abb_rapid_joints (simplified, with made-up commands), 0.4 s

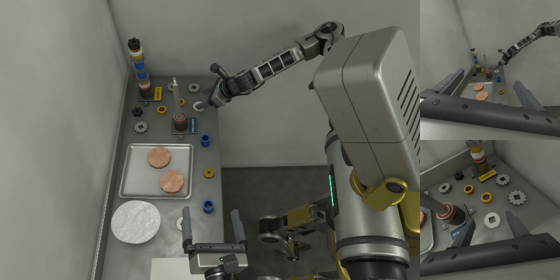R joints 73 91 -94 118 -146 42 68, 459 -440 60, 71 -16 -69, -22 -98 0, 68. L joints 19 37 -7 132 -81 57 -53, 370 68 265, 25 -97 -7, -89 -20 -41, 110. Torso joints 374. Base. Camera 344 304 930, 6 -54 -84, -99 -11 0
T_ROB_R: MoveAbsJ [72.9,90.8,-94.5,117.8,-145.5,42.1,68.2], v10, fine, tool0;
T_ROB_R: g_MoveTo 67.5;
T_ROB_L: MoveAbsJ [19.0,37.1,-7.3,132.2,-81.1,56.8,-53.3], v10, fine, tool0;
T_ROB_L: g_MoveTo 110.0;
Set_torso [374.1];
Set_base [0.0,0.0,0.0];

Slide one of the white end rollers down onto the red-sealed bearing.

T_ROB_R: MoveAbsJ [72.3,89.8,-94.9,116.6,-146.9,41.6,69.2], v20, fine, tool0;
T_ROB_L: MoveAbsJ [19.0,37.0,-7.3,132.1,-81.1,56.8,-53.4], v10, fine, tool0;
Set_base [-0.2,0.0,0.0];
